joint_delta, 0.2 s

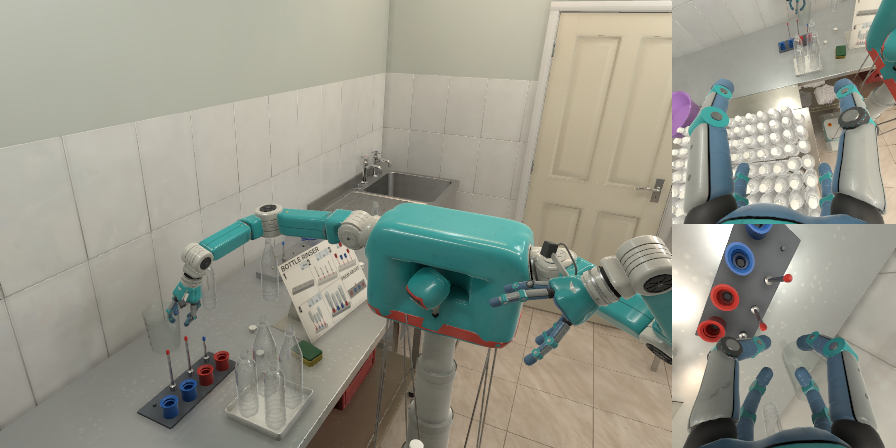R joints -11 85 5 87 70 -74 100, 341 -715 217, 17 -27 -95, -27 -94 22, 42, tips 0 -28 123, 27 0 123, 0 27 123, -27 0 123. L joints 73 62 -21 88 -60 96 -92, 457 227 577, 7 -74 -67, -86 -39 34, 126, tips 0 73 123, 73 0 123, 0 -73 123, -73 0 123. Torso joints 608. Base. Camera 1210 249 1041, -82 -42 -39, -46 89 1

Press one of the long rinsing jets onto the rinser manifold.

R529475457513458515522499t500500500i500500500m500500501r500500500 L500500500500500500500500 B500500500
